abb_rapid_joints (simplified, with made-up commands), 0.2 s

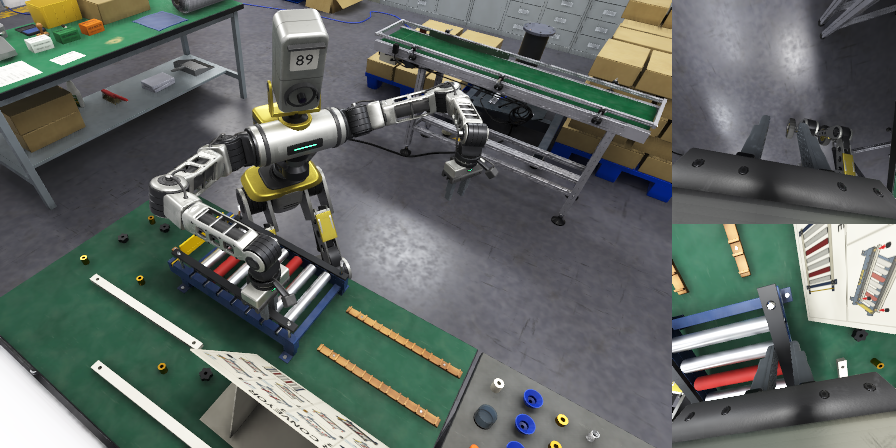R joints 112 44 -109 77 -74 90 2, 521 -290 138, 0 -1 -100, 47 -88 0, 19. L joints 131 65 -117 99 -73 98 31, 417 355 187, 0 0 -100, 0 -100 0, 39. Torso joints 291. Base. Camera 1063 -446 997, -60 36 -71, 47 88 5
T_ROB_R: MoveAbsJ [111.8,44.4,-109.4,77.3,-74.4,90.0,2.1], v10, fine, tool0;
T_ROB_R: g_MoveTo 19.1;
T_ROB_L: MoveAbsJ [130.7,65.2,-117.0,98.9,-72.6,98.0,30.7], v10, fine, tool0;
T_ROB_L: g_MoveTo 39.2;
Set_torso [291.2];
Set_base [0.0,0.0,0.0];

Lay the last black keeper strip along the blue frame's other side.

T_ROB_R: MoveAbsJ [107.5,45.4,-110.1,78.7,-76.4,85.4,2.5], v300, fine, tool0;
T_ROB_R: g_MoveTo 0.2;
T_ROB_L: MoveAbsJ [130.7,65.3,-117.0,99.0,-72.6,98.0,30.7], v10, fine, tool0;
Set_base [-0.1,0.1,0.0];
